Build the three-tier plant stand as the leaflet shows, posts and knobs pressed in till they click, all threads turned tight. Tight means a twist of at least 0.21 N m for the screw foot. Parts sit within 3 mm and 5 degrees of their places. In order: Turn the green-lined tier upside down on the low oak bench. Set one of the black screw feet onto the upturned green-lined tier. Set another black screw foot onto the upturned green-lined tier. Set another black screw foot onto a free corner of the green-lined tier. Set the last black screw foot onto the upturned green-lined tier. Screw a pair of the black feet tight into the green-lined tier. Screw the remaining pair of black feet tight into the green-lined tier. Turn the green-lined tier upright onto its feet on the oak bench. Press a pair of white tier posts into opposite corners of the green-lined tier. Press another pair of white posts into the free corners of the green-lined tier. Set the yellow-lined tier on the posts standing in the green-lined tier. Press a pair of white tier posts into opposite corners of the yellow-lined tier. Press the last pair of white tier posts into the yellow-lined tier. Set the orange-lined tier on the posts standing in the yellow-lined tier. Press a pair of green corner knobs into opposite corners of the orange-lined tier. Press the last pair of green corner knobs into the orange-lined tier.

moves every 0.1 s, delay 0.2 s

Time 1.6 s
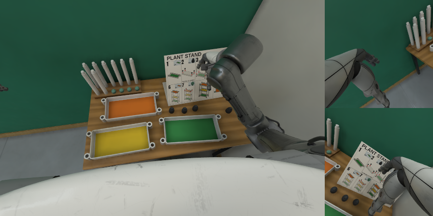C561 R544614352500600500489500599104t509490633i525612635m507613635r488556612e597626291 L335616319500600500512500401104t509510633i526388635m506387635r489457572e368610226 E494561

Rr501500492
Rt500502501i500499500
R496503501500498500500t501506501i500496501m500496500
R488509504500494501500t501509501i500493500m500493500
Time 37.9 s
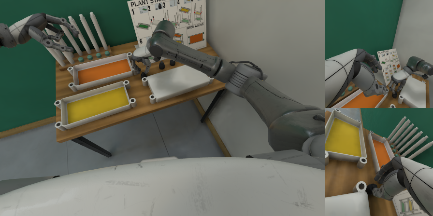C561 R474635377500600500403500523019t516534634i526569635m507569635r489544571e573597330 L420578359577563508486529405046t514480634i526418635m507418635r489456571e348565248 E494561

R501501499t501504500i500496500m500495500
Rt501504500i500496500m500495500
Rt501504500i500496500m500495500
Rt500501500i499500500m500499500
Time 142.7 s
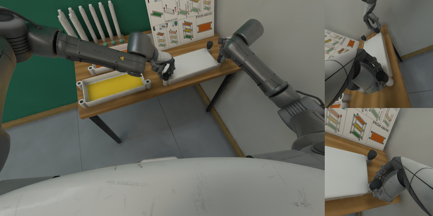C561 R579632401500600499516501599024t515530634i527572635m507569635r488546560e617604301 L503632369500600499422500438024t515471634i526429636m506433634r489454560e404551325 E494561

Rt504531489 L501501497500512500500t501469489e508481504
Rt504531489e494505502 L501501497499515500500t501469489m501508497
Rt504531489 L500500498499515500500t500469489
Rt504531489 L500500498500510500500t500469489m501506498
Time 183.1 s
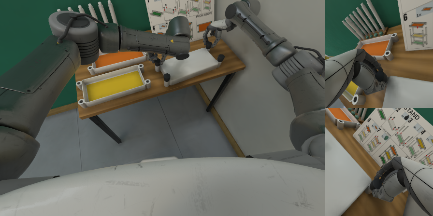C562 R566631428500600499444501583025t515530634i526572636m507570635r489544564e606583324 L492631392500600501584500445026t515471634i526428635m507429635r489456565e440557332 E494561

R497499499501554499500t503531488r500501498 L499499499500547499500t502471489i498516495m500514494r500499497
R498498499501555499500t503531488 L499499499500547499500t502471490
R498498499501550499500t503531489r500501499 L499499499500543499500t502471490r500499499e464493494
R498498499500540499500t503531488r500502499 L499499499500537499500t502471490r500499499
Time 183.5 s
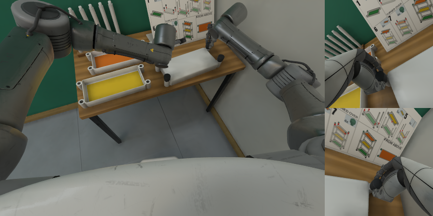C561 R566631428499600500516500599025t515530634i527572636m507570635r489545561e601592323 L492631392500600500533500406025t515471634i526429635m507429635r489455561e423552331 E494561

R499499499500531499500t503531488 L499499499500530500500t502471490
R500499499500525499500t503531488 L500500499500525499500t502471490
R500500499499522499500t503531488 L500501499500521499500t502471490e489497497
R499500499499521499500t503531488 L499501499499520499500t502472490
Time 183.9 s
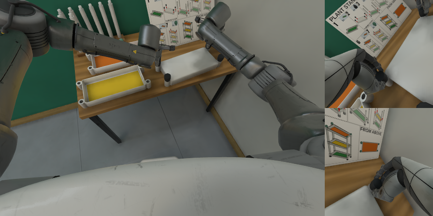C561 R566631428499600501559500581025t515530634i528572636m507570635r489547560e590594326 L493631392500600500489500401025t515470634i526429635m507429635r489454560e414549328 E494561

R499501499499517499500t503532488 L499501499499516500500t502472490
Rt503532488 L499501499500509499500t502472490i498517495
Rt503531488 Lt501472490m499513495
Rt503531488 Lt501472490
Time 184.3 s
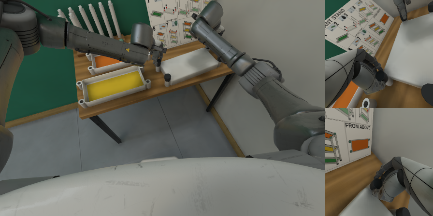C561 R566632428499600501574500567024t515530634i528571635m507570635r489547560e584594329 L492631392500600500469500405025t515470634i526428635m507430634r489454560e411548328 E494561

Rt503531488 Lt501472490m500512495
Rt503531488 L501501498499504500500t501472490
Rt503531488 L501501499499509500500t501472490
R500500499500502500500t503531488 L500501499500513500500t501472490i498518494
Rt503531488i495482494 L500501499500515500500t501472490
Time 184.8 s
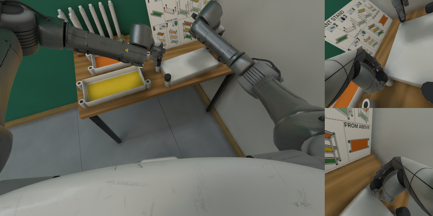C561 R566632428500600501574500567024t515530634i528571635m507570635r489547560e584594329 L492631392501600500465500406025t515470634i526428635m506430634r489454560e410547327 E494561

Rt503531488 L500501499500513500500t501472490
Rt503531488 Lt501472490m500511496
Rt503531488 Lt501472490
Rt503531488 L501500498499501500500t500472490
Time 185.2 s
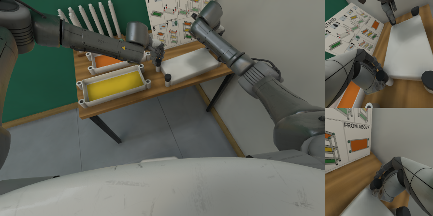C561 R566631428499600501574500567024t515530634i528571635m507570635r489547560e584594329 L492632392500600500450500414024t515470634i526427635m506432634r489454560e409546327 E494561

Rt503531488 Lt500472490
Rt503531488 Lt500472490i497519494m500509496
Rt503531488 Lt500472490
Rt503531488 L501501498500504500500t500472490
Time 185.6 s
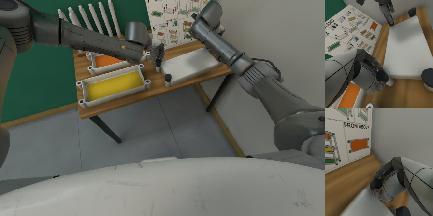C561 R566631428499600501574500567024t515530634i528571635m507570635r489547560e584594329 L492631392500600500449500414024t515470634i526427635m506432634r489454560e409545327 E494561

Rt503531488m500488495 L501501499500509500500t500472490e506491502
Rt503531488 L501501499499513500500t500472490
Rt503531488 L501501498499515500500t500473490m501508497
Rt503531488 L501500498499512500500t500472490
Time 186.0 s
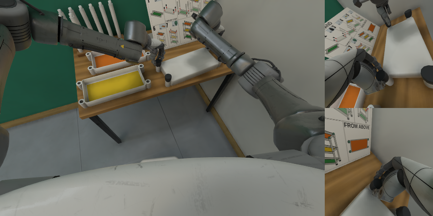C561 R566631428499600501574500567024t515530634i528571635m507570635r489547560e584594329 L492631392500600500441500419023t515470633i525427635m506433634r489454560e410542327 E494561

Rt503531488i495481494 L501500498499507500500t499473490m500506498
Rt503531489 Lt499473490m500505498
Rt504531489 Lt499473490m500504498
Rt504531488 Lt499473490i498520494
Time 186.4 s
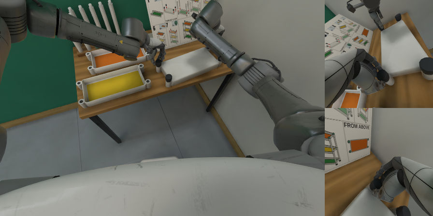C561 R566631428499600501574500567024t515530634i528571636m507570635r489547560e584594329 L492631392500600499432500426022t515469633i525427635m506435633r489454560e412538328 E494561

Rt504531488 L501501498500503500500t499473490
Rt504531488 L501501498500509500500t499473490
Rt504531488 L501501498499514500500t499473490m500504499
Rt504531488 L501501498499515501500t498474490m500503499e532469505
Rt504531488 L501500498500512501500t499472490i497523493m500504500
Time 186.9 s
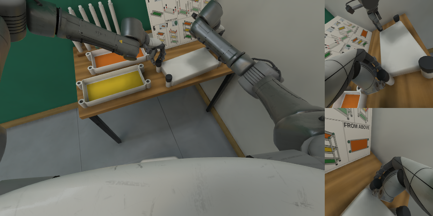C561 R566631428500600501574500567024t515530634i528571636m507570635r489547560e584594329 L492631392500600499427500432021t516468633i526427635m507436633r489454560e415534328 E494561

Rt504531488 Lt499472490
Rt504531488 Lt498474491i497522493m499507497
Rt504531488 Lt498474491
Rt504531488 Lt498474490i497523493
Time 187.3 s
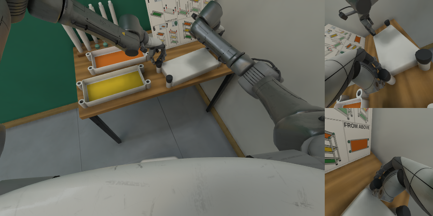C561 R566632428499600501574500567024t515530634i528571636m507570635r489547560e584594329 L492632393500600499419500442017t516467633i526428636m507440633r489454560e421528329 E494561

Rt502516496i497490497m500494498 L500501497500501500500t499486496i499512497m500499500e503503501
R499500500500503500500t500501500i500499500m500499500 Lt500500499i500501500m501497502e502503501
Rt500499500i500501500m500501500 L501501496t500501500i500499500m501496502e500505501
R499500499499501500500 L501501496m500497502e497506500
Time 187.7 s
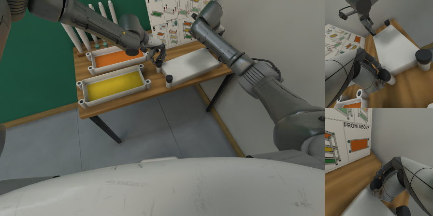C561 R566631428499600501574500567025t515530634i528571636m507570635r489547560e583594329 L492631393500600499418500442015t516467633i526427636m506444630r489454560e421528329 E494561

Rt500500499i500501500m500501500 L500500497t500499500i500499500m500497501e495509500
Ri500501500m500501500 Lt500500499i500499500e496508500
Rt499496500i500505500m500505500 Lt499504500i500495500m500494501r500500501
Rt499494500i499507499m500509500r500498505 Lt498509500i499493499m500485501r500502505
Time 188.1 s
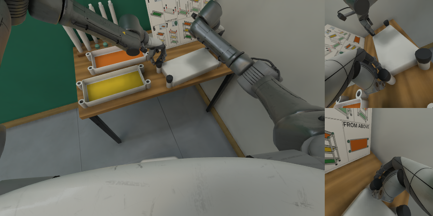C561 R566632428499600500575500566029t515527634i529573636m507572635r489547560e583594329 L493632392500600499418500443021t515469633i526426636m506440632r489454560e419530329 E494561

Rt499495500i497505499m500506500 Li499495499m500485502r500503507
Rt500498500i498502500m500502500r500499506 Lt499504501i500499500m500489502r500503507
Ri498499500r500499506 Li500502500m500495501r500501506
Rr500499505 Lr500500504
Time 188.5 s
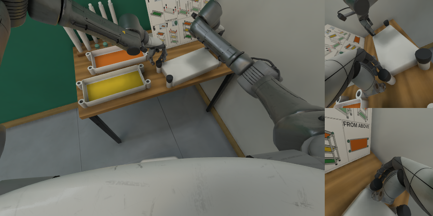C561 R566632428499600500575500566041t514522634i527580635m507580635r489545564e583594329 L493632392500600499418499443039t514477633i525420635m506425634r489456566e419530329 E494561

Rr500498504
Rr500499502 L500499497
Lr500500501
hold
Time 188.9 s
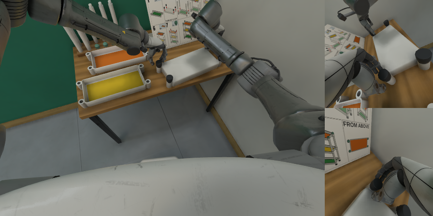C561 R566632428499600500575500566040t514522634i526579635m507579635r489543571e583594329 L493632392500600499418499443039t514477634i526421635m506422635r489457571e419530329 E494561

L499500497
hold
L500499496500498500500
L503498492500492500500
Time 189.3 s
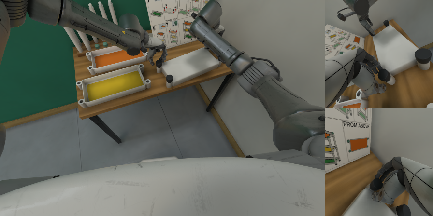C561 R566632428499600500575500566040t514522634i526579635m507579635r489543571e583594329 L493632392500600499418499443039t514477634i526422635m506422635r489457571e418530329 E494561

L505498488500484500500
L503499490500474500500
R499498499501499500500 L500499496500466500500
R500497501501494500500 L500499499501462500500
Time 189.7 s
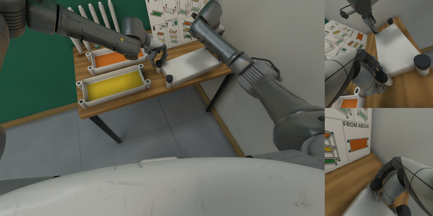C561 R566632428499600500575500566040t514522634i526579635m507579635r489543571e583594329 L494631389500600499428499431039t514477634i526422635m506422635r489457571e413536328 E494561

R500497502500488500500t500501500i500499500m500499500 L501499500501462500500t500498500i500501500m500501500e507524501
R500497502500482500500t501504500i500496500m500495500 L501499499501465500500t501495500i500505500m500504500
R499498500500479500500 L500499499500470500500t501495500
R500499499500483500500t501504500i500496500m500495500e516498495 L500500498500478500500t501495500i500505500m501504500e515507504
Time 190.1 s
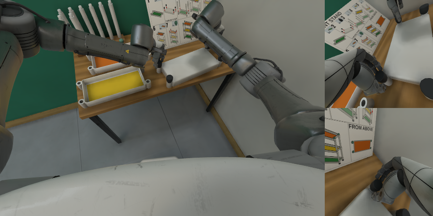C561 R566631429500600500565500576038t514523634i526577635m507577635r489543571e587594328 L494631389501600499478499403036t514475634i526423635m506423635r489457571e411551327 E494561

R500498499500489500500t501504500i500496500m500495500 L500500499500486501500t501496500i500501500m501504500
R500499499500494500500t500499500i500496500m500495500 L499500499500493501500t501496500i500499500m500504500
Ri500496500m500495500 L499500499t500495499i499504499m500502499
Ri500496500m500501500 Lt501483495i499510497m499507497r500500497
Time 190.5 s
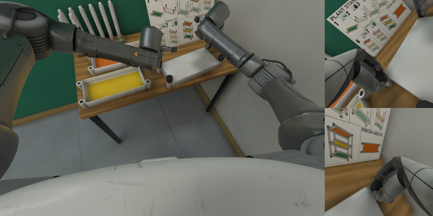C561 R566631429500600500550500587030t514525634i526572635m507571635r489543571e592593326 L494631389501600499501499400029t515472634i526425636m507427635r489457571e415552329 E494561

Rt500506499i500499500m499498499 L499500499500501500500t502479493i498513497m499509496
Rt502518496i499494498m499492497r500500498 L499499499500504500500t502479493r500500497
Rt502524494i498491497m499489496r500500497 L499499499500507500500t502479493m500509497r500500497
R499499499t502522494r500500497 L500500499500512500500t502477493i499514497m500510497r500500497
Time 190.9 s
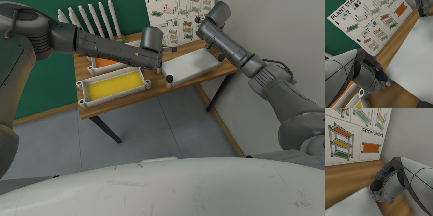C561 R566631429500600500549500587028t515526634i526570635m507570635r489543571e592593326 L494631389501600499499499400026t515469634i525426635m506428634r489457569e415552329 E494561

R499500499t502523494i499489497m500489496r500500497 L500500499500517500500t502477492i499515496r500500497
R499500499500501500500t502526492i499488496m500488495r500500497 L500501499500519500500t502474491i498516496m500512496r500499497e492496498
R499501499t502529491i498486496m500486495r500500497 L500502499500519499500t502472490i498517495r500499497
Rt503530490i497486495m499485494r500500497 L500501499500513499500t502472490r500499497
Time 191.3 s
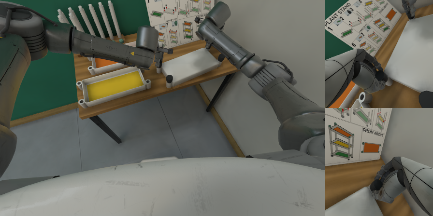C561 R566631429500600500550500587026t515527634i526570635m507569635r489543566e592593327 L494631389500600499479499402025t515469634i526426636m505429634r489456565e412551328 E494561

Rt502530490r500501497 Lt502472490r500499497
Rt502530490r500501497 L501501498t502472490
Rt502530490 Lt502472489r500499499
Rt502523493i499489497m500489496 Lt501478493i498514496m501508497
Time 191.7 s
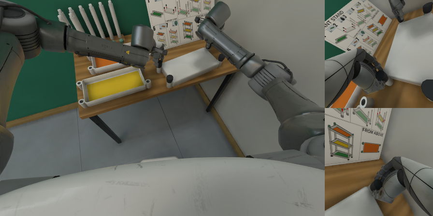C561 R566631429500600500550500587026t515527634i525570635m506569635r489544563e592593327 L494631390501600500469500405025t515469634i526426636m505430634r489455561e410550327 E494561

Rt500508498i500496499m500496499r500500501 L501501498500502500500t500493498i499505499m500503499
R499501499500501500500t500499500i500501500m500501500 Lt500501500i500499500m500499500r500501500
hold
R499501499500500500500i499501500m500501500 L501501499499501500500t500501500i500499500m500498500
Rt500499500 L501500499499500500500
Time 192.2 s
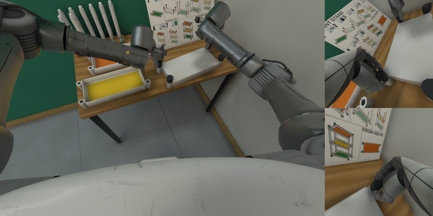C561 R566631429500600500550500586029t515526634i526571635m507571635r489544563e592593327 L494631389501600500468500405027t515471634i526425636m505430634r489455561e410550327 E494561

R500497499t500498500i500503500m500503500 L500497499t500502500i500497500m500497500
R499487499t499495500i500507500m500508500r500499503 L500488499t499506500i500495500m501493501r500500503
R497478497500499500500t499496500m500508500r500499505 L497478499501500499500t499507500i500497500m501493501r500501506
R485478489500495500500t500499500m500504500r500499506e499496503 L488470497502498495500t499504501m501496501r500501506e482484494
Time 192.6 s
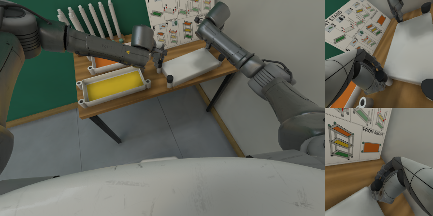C562 R566631429500600500550500587033t514524634i525573635m507573635r489544563e592593327 L494631389501600499468499405032t515473634i526423636m505427634r489455561e410549327 E494561

R473484479500490500500r500500505e505503496 L477468495502496491500t500501500r500501506
R460491471500486500500e505508493 L467467493503495486500t500499500i500501500r500500505
R454496467500485500500t500501500r500500502e502511492 L461468491503494483500
R451498466500484500500e498511493 L457468491503493481500
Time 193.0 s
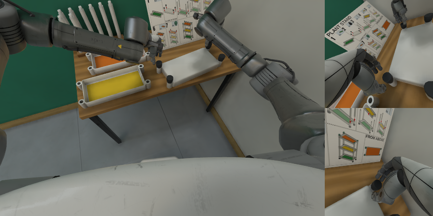C561 R559624423500600500542500591041t514522634i525579635m507579635r489543570e594594325 L489620388509600502471504404041t514478634i526421636m506421635r489457568e397544322 E494561

R451498465500483500500 L456468491504493481500
R451498465499483500500 L457468491504493481500
R451499464499483500500 L458468491504493481500
R450498465499483500500 L458468491504493481500
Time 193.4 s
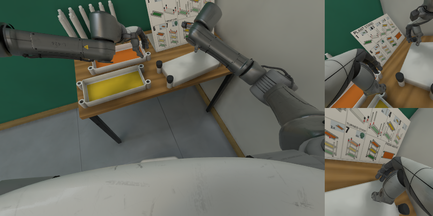C561 R540623410500600501520499598040t514523634i525579635m507579635r489543571e594599322 L473606385533594510483516403040t514477634i526421636m506421635r489456571e375547305 E494561

R451498465500483500500e489506501 L458468491504493481500
R451498465500483501500e488505502 L458468492504493481500
R451499465499483501500 L459469492504493480500
R451498465499483500500 L460469491504493480500
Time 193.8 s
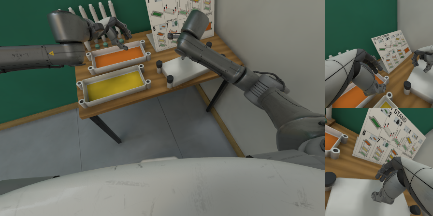C561 R520623395501600501496499600040t514523634i525579635m507579635r489543571e590602322 L457593382555581520498525403040t514477634i526421636m506421635r489456571e360551287 E494561

R451498465499482500500 L460470491504493481500
R452498465500483500500 L463471492504494483500
R452498466499483501500 L468475493503494484500
R452498466499483501500e477501506 L476481495502495487500
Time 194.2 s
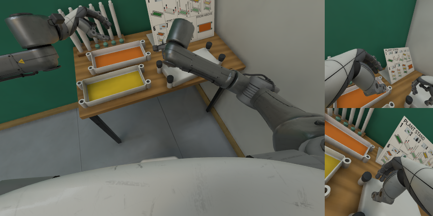C561 R500622381501600501472500596040t514523634i525579635m507579635r489543571e582604323 L441579379572563530515529405040t514477634i526421636m506421635r489456571e352556269 E494561

R453498465499483501500e476499507 L483487496502497491500
R453498465500483500500 L492493498
R453498465500483500500
R452498466500483501500
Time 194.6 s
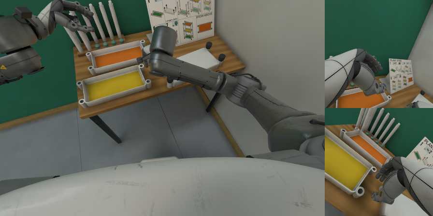C561 R481622367500600500450500587040t514523634i525579635m507579635r489543571e572604326 L432572377579550536524529407040t514477634i526421636m506421635r489456571e350560262 E494561

R454498466500484501500
R457498468500485501500
R462498472500487500500
R471498478499490500500
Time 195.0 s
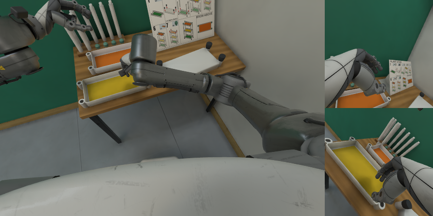C561 R461621353500600501431500573040t514523634i525579635m507579635r489543571e559604327 L432571377579550536525529407040t514477634i526421636m506421635r489456571e350560262 E494561

R480498485499493501500
R491499492500496501500
hold
hold
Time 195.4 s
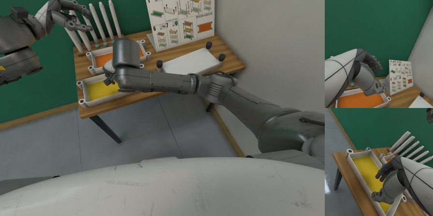C561 R450621344500600500422500563040t514523634i525579635m507579635r489543571e552603327 L432572377579550536525529407040t514477634i526421636m506421635r489456571e351560262 E494561

hold
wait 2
L502498500
R502499500 L502498501
hold
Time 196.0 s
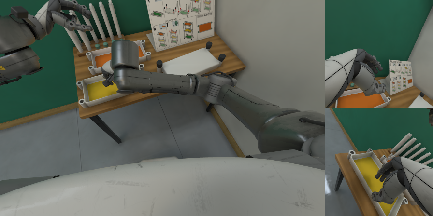C561 R450621344500600501422500563040t514523634i525579635m507579635r489543571e552603327 L432572377579550536525529407040t514477634i526421636m506421635r489456571e351560262 E494561

hold
hold
B500496496
B502486483
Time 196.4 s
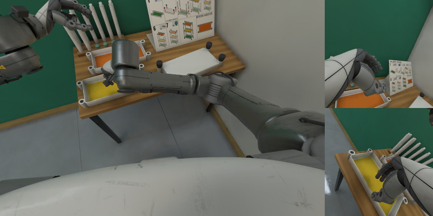C561 R450621345500600501422500563040t514523634i525579635m507579635r489543571e552603327 L432571378579550536525529407040t514477634i526421636m506421635r489456571e351560263 E494561

B503471465
B504457448
B504448438
L504498499500499500500 B505445433
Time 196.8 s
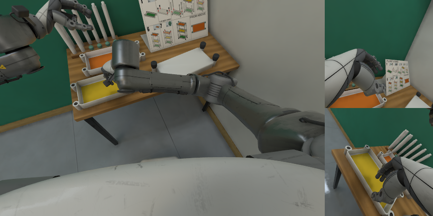C561 R451621345501600501422500563040t514523634i525579635m507579635r489543571e560603327 L433572378579549536525529407040t514477634i526421636m506421635r489456571e356560267 E494561

B504447436
L498499497 B504454444
B503466459
B502481477
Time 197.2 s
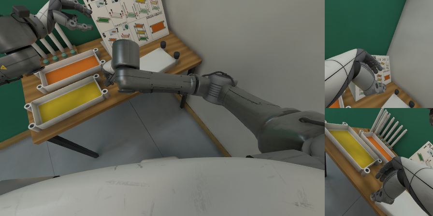C562 R450621344500600500422500563040t514523634i525579635m507579635r489543571e556603326 L433571377579550537525528408040t514477634i526421636m506421635r489456571e353561265 E494561

hold
hold
hold
hold
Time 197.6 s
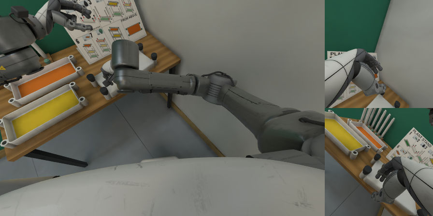C561 R450621344500600501422500563040t514523634i525579635m507579635r489543571e551603327 L432571377578550537525529408040t514477634i526421636m506421635r489456571e350561262 E494561

hold
hold
hold
hold
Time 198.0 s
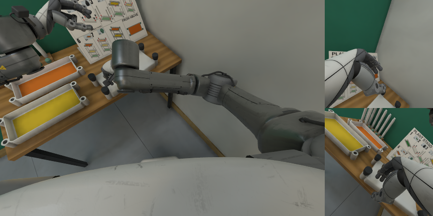C561 R450621345500600501422500563040t514523634i525579635m507579635r489543571e552603327 L432571378579550537525529408040t514477634i526421636m506421635r489456571e351561262 E494561

Le502507502
Le504517502
Le505526500
L502499499e508533501
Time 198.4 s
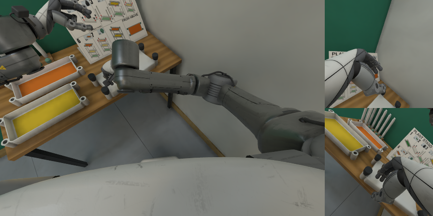C561 R450621345500600501422500563040t514523634i525579635m507579635r489543571e552603327 L432571378579549537525529408040t514477634i526421636m506421635r489456571e351563262 E494561

Le511538502
Le514542503
Le519547505
Le524551506
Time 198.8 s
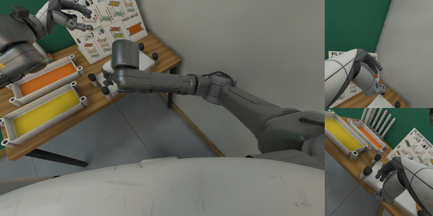C561 R450621345500600501422500563040t514523634i525579635m507579635r489543571e552603327 L433571378579549537525528408040t514477634i526421636m506421635r489456571e355578262 E494561

Le531553509
Le536551512
Le526535509
hold
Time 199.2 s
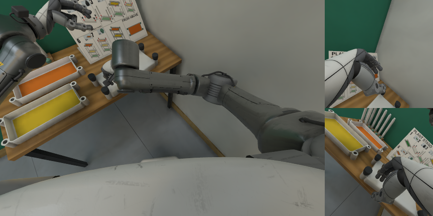C561 R450621345500600501422500563040t514523634i525579635m507579635r489543571e552603327 L432571378579549537525529408040t514477634i526421636m506421635r489456571e363594264 E494561

hold
hold
R490500500t500499500i500501500m500501500 L491498495501499497500t499503500i500497500m500497500
R478501501 L480497490502497493500
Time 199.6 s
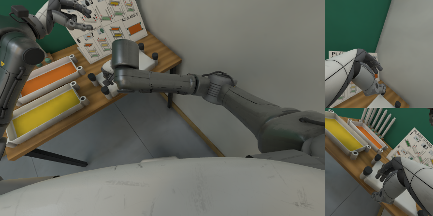C561 R450621344500600501422500563040t514523634i525579635m507579635r489543571e552603327 L432571378579549537525529408040t514477634i526421636m506421635r489456571e369602267 E494561

R467501501 L466497484503496489500
R463501502 L458496481503495485500
R468501502500500501500 L452496478503494483500t500501500
R477500501 L449496477504493482500
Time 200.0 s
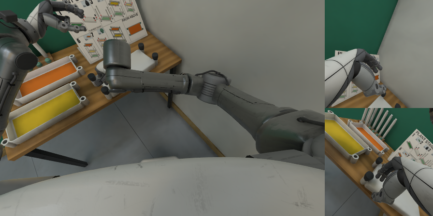C561 R440622345501600500422500563042t514522634i525580635m507580635r489543571e541601327 L423570373582539542532528410045t514480634i526419636m506418635r489456571e367605254 E494561

R489499500 L449496477504493482500
L449496477504493482500
L449495477504493482500
R501500499 L449495477505493482500e503504466
